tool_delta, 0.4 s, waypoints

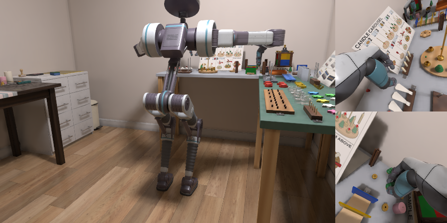R 864 159 2290, 2 100 5, 31 -5 95, 12, tips 21 42 153, 34 73 155, 9 76 154. L 260 67 2401, 0 100 -1, -91 0 -41, 30, tips 21 -33 153, 34 -83 154, 9 -83 154. Base. Camera 1032, -1 26 97, 100 2 0

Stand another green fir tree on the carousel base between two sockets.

R525483459500500501488t501511497i499494498m500495498 L500500500500500500501t500500500i500499500m500500500 B500500500
